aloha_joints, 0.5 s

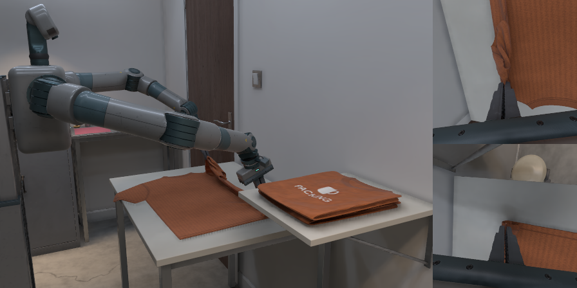R joints 76 42 -94 74 69 -55 -51, 791 -355 866, 38 0 -92, -92 0 -38, 4. L joints 94 28 -118 82 -103 53 -27, 773 189 916, 35 0 -94, -94 -1 -35, 3. Torso joints 776. Base. Camera 61 -1531 1411, 40 89 -23, 91 -41 -1
[1.638, 0.481, -2.059, 1.436, -1.797, 0.927, -0.466, 0.02, 1.324, 0.736, -1.645, 1.285, 1.205, -0.965, -0.889, 0.03, 0.776, 0.000, 0.000, 0.000]

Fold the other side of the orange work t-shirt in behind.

[1.641, 0.540, -2.105, 1.650, -1.994, 0.923, -0.229, 0.00, 1.306, 0.807, -1.679, 1.440, 1.074, -0.916, -0.738, 0.00, 0.776, 0.000, 0.000, 0.000]
